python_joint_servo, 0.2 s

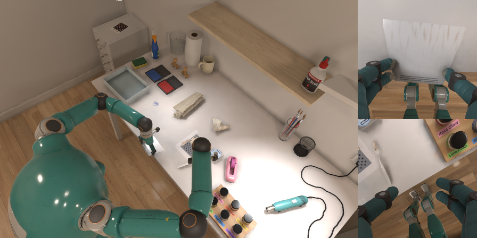R joints 126 78 -95 102 -72 83 -13, 509 -259 193, 0 0 -100, -50 -87 0, 57, tips 0 -38 146, 12 36 147, -12 36 147. L joints 83 41 -59 106 -110 98 -14, 450 64 18, 0 1 -100, -3 -100 -1, 74, tips 0 47 145, 12 -43 147, -12 -45 147. Torso joints 402. Base. Camera 124 -557 1305, 37 42 -82, 77 -63 3
right.servo_j([2.199, 1.370, -1.654, 1.780, -1.255, 1.456, -0.223])
right.gripper.move(0.057)
right.move_thumb(0.000, -0.038, 0.146)
right.move_index(0.012, 0.036, 0.147)
right.move_middle(-0.012, 0.036, 0.147)
left.servo_j([1.453, 0.713, -1.027, 1.853, -1.917, 1.717, -0.239])
left.gripper.move(0.074)
left.move_thumb(0.000, 0.047, 0.145)
left.move_index(0.012, -0.043, 0.147)
left.move_middle(-0.012, -0.045, 0.147)
torso.move(0.402)
base.move(0.000, 0.000, 0.000)

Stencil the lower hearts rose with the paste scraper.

right.servo_j([2.200, 1.369, -1.654, 1.779, -1.255, 1.456, -0.223])
left.servo_j([1.449, 0.710, -1.027, 1.852, -1.917, 1.720, -0.213])
left.gripper.move(0.070)
left.move_thumb(0.000, 0.045, 0.145)
left.move_index(0.012, -0.041, 0.147)
left.move_middle(-0.012, -0.042, 0.147)
